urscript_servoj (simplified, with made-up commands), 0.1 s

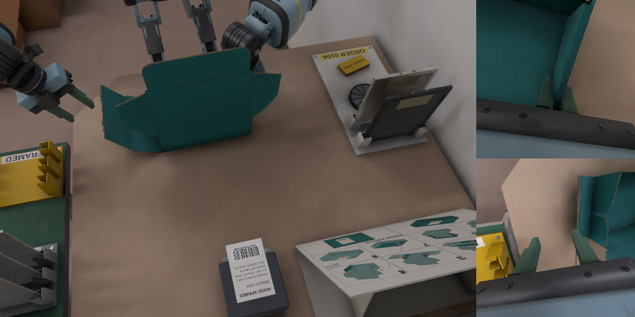R joints 106 61 -69 92 103 -87 25, 533 -329 123, 0 38 -92, -10 92 38, 52. L joints 112 19 -89 82 82 -87 59, 560 75 34, 0 0 -100, 6 100 0, 8. Torso joints 358. Base. Camera 1147 -126 799, -47 15 -87, 31 95 0
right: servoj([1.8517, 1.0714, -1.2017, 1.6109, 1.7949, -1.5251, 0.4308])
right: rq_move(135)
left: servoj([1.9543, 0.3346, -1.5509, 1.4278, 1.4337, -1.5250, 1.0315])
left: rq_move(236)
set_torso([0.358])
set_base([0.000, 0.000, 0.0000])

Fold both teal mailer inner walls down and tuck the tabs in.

right: servoj([1.7770, 1.0926, -1.2061, 1.6141, 1.7868, -1.4272, 0.5180])
left: servoj([1.9506, 0.3299, -1.5559, 1.4218, 1.4309, -1.5249, 1.0338])
left: rq_move(255)
set_base([0.000, 0.000, 0.0002])
